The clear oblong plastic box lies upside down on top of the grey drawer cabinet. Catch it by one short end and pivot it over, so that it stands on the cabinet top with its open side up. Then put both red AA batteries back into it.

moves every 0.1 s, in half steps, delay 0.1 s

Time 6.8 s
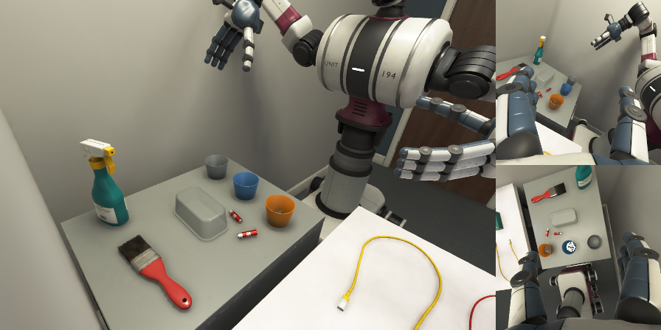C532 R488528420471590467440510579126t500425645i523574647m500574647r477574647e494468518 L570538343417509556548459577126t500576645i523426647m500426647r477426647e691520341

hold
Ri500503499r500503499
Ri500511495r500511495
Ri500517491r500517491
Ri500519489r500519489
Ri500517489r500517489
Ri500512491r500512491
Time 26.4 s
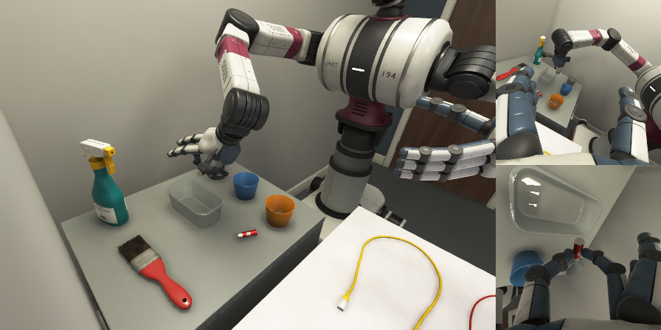C532 R474590387459583538416449519010t500484645i523590638m500512646r477591638e492514440 L571538343417509556548459578126t500576645i523426647m500426647r477426647e691520341

R448532490490528516500
R457528491491524514500
R470520496494516511500
R482510498495508507500
hold
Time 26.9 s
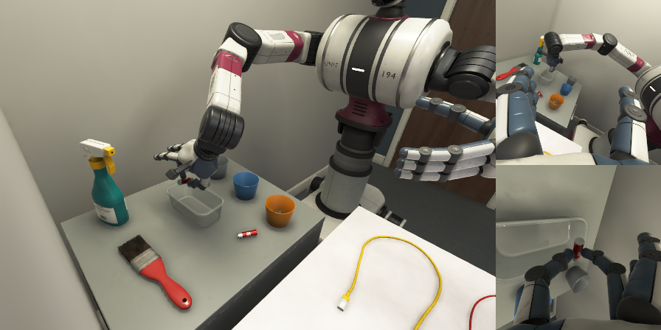C532 R463597386458581541429442540010t500484645i523590638m500512646r477591638e494521436 L570538343417509556548459577126t500576645i523426647m500426647r477426647e691520341

hold
R500500500500500500500
hold
hold
R502508501
R502518501501502498500
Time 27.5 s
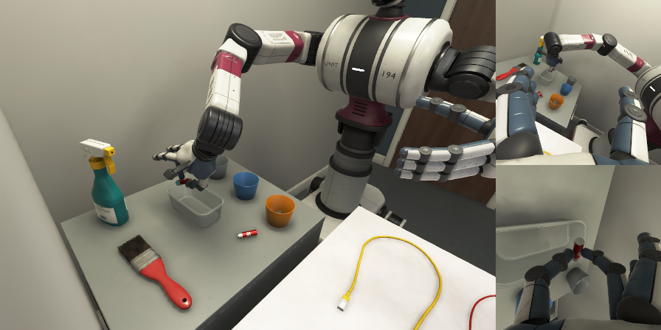C532 R463597386457581540429442541010t500484645i523590638m500512646r477591638e494522436 L571538343417509556548459577126t500576645i523426647m500426647r477426647e691520341

R502532501
R501540498
R503546499
R500546500
R499542502
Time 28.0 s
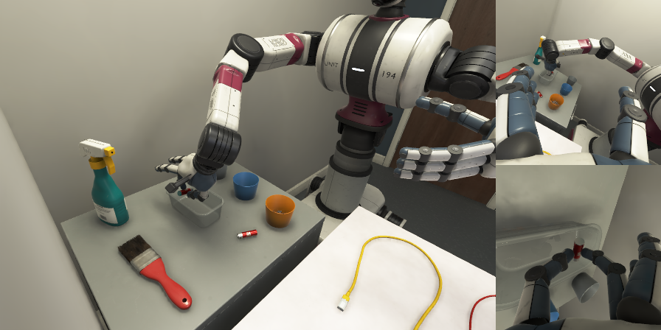C532 R463605385458581541429443541010t500484645i523590638m500512646r477591638e496528435 L570538343417509556548459577126t500576645i523426647m500426647r477426647e691520341

R500532500
R501522498
R500512500
R500506500
R500502500
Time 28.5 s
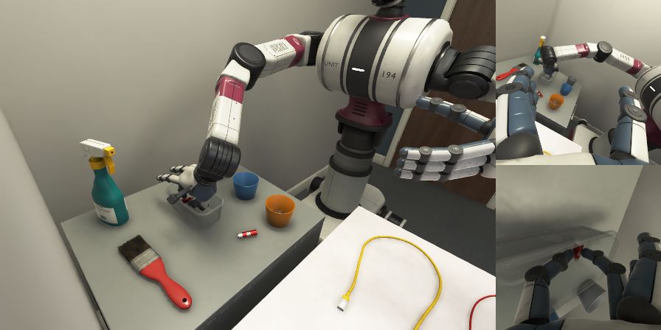C532 R463613386458581541429443541010t500484645i523590638m500512646r477591638e498533433 L571538343417509556548459577126t500576645i523426647m500426647r477426647e691520341

hold
hold
Rt500503499m500496499
Rt500501500m500499500
Rt500499500m500501500
